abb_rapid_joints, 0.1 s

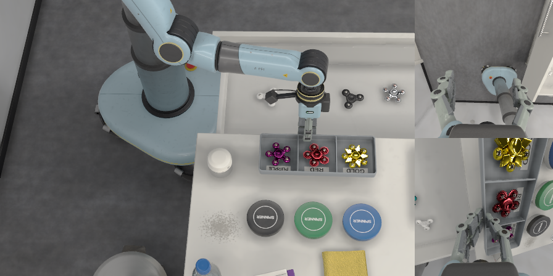R joints 23 18 65 2 -88 -7, 487 -457 196, -1 -25 -97, 1 -97 25, 3. L joints 26 0 88 0 -114 0, 501 240 319, 0 0 -100, 0 -100 0, 104. Torso joints 591. Camera 429 -1230 1705, -11 45 -89, 99 8 -9
T_ROB_R: MoveAbsJ [23.0,18.1,65.5,2.0,-87.8,-7.4], vmax, fine, tool0;
T_ROB_R: g_MoveTo 3.3;
T_ROB_L: MoveAbsJ [26.2,-0.1,88.3,-0.1,-114.2,-0.1], vmax, fine, tool0;
T_ROB_L: g_MoveTo 104.0;
Set_torso [591.3];

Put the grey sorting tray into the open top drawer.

T_ROB_R: MoveAbsJ [22.0,14.2,68.7,-1.8,-90.0,-5.6], vmax, fine, tool0;
T_ROB_R: g_MoveTo 0.1;
T_ROB_L: MoveAbsJ [26.2,-0.1,88.3,-0.1,-114.2,0.0], vmax, fine, tool0;
